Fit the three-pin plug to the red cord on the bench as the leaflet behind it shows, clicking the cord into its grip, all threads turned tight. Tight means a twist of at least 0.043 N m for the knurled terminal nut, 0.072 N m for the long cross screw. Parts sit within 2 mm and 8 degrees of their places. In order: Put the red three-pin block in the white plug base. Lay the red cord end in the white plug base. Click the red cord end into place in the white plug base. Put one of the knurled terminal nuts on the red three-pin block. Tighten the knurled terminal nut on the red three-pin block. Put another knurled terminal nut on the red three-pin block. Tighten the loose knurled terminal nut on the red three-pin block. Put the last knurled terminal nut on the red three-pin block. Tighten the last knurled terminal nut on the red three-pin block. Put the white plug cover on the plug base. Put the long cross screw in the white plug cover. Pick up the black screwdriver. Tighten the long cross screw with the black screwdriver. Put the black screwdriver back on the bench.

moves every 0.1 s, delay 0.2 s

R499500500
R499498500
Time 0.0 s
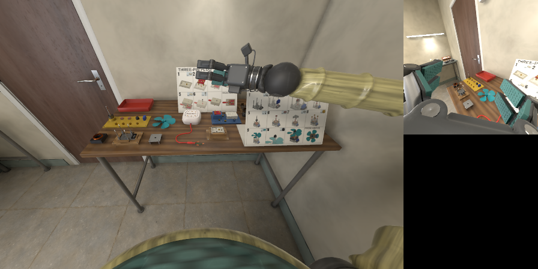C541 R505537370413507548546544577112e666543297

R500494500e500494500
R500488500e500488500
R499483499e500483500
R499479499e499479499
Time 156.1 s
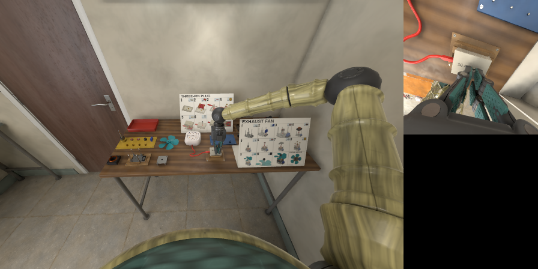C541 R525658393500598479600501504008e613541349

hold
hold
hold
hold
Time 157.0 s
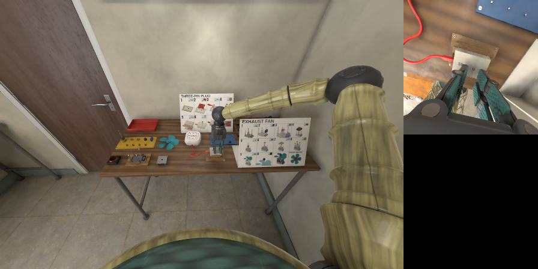C541 R526656394501598479600500501024e613540349

R509496549505531481508
R511498552507533480500
R513498552510533480508
R518498548512533480500
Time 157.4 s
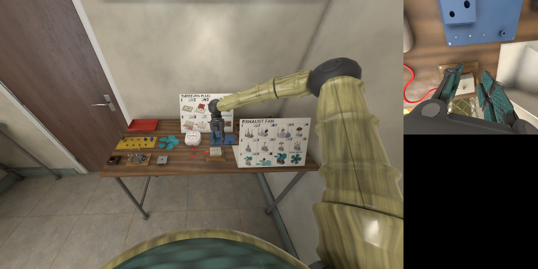C541 R529654412516597480590478462040e600536353

R524498543513532480506
R534498537514531481500
R544499530515530482504
R551499521516528483500
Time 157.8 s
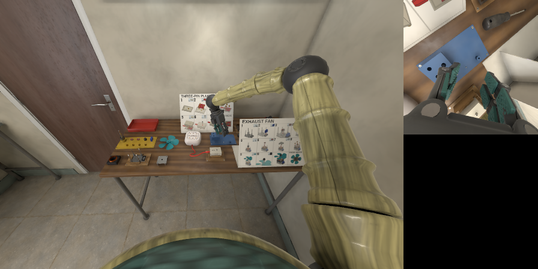C541 R538653432534592483553466422055e581536359

R554500515516525484504
R554500512516523485500
R554501511516522485500
R549505509515519487500
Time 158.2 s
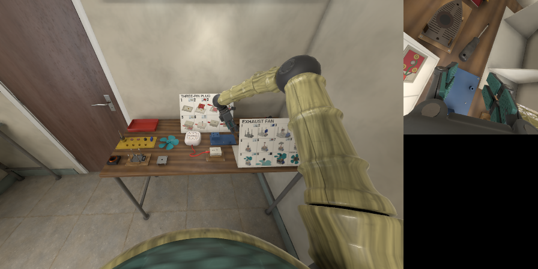C541 R559653441549586486510478403063e576536360

R540510507513515490500
R524513504508509494500
R509512502503503497503
R501507500
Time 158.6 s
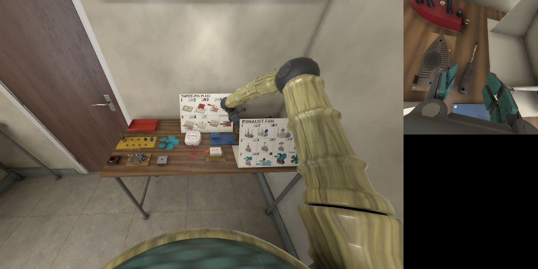C541 R578656445560579488482499402063e576537360

hold
R500500499
hold
hold
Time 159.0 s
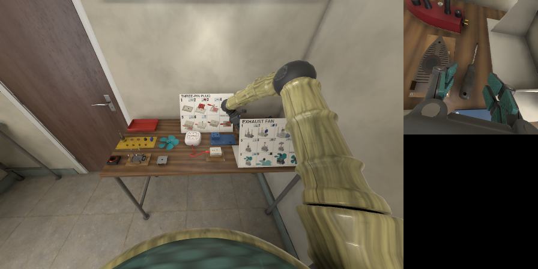C541 R579658445561579488481500402066e576540361

hold
hold
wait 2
R500504499500501500493
R501509498500501500482
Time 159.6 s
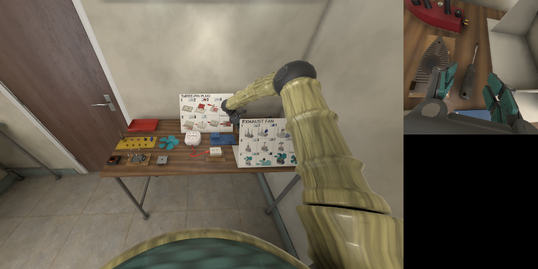C541 R579659445561579488481500402066e576540361

R502515498
R502519499
R501519499
R500517499
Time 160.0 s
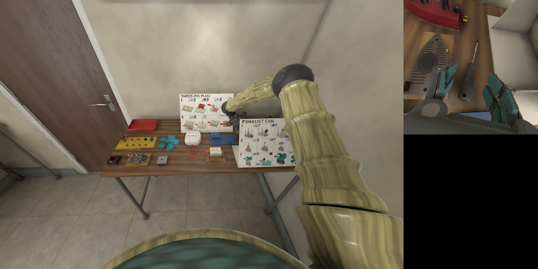C541 R580663444561579488481500402066e576542362

R499512500
R499508499
hold
hold
